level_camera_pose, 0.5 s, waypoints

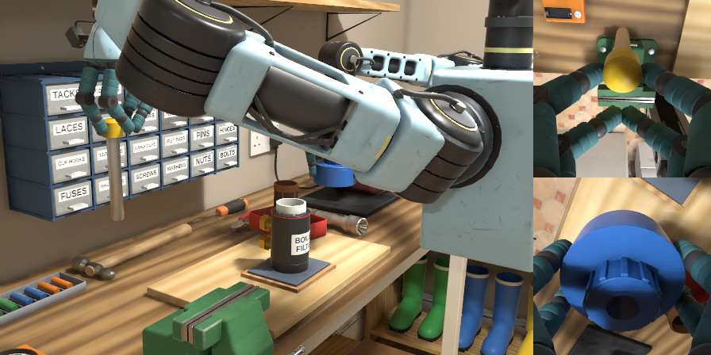R 142 271 1159, -1 100 0, -100 -1 8, 70, tips 19 -42 131, 19 44 131, -19 44 131, -19 -43 131. L -193 124 783, 0 100 0, 54 0 84, 22, tips 19 19 131, 19 -19 131, -19 -6 127, -19 6 127. Base. Camera 474, 0 24 97, 100 -1 0
R535568540499600500400499508070t500500500i500500500m500500500r500500500 L452531446500600500554500584022t500500500i500500500m500500500r500500500 B500500500

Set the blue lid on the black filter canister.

R514566517500600500400500506055t499526495i500457489m500457489r500543489 L452531446500600501554499584007t500487495i502520492m500506497r500494497
